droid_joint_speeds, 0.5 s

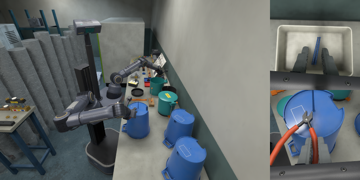R joints 53 60 89 91 142 -77 -64, 470 -137 269, -7 71 -70, 99 14 5, 11. L joints 58 53 -21 49 40 44 116, 393 793 58, 44 21 -87, 44 -90 0, 25. Torso joints 589. Base. Camera 844 -719 908, -44 72 -54, 85 52 0

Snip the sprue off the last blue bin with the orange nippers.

[-0.01, 0.01, -0.01, 0.01, -0.01, 0.02, 0.01, 1.00, 0.01, -0.30, 0.05, 0.02, -0.04, 0.29, -0.17, 0.41, 0.000, 0.000, 0.000, 0.000]
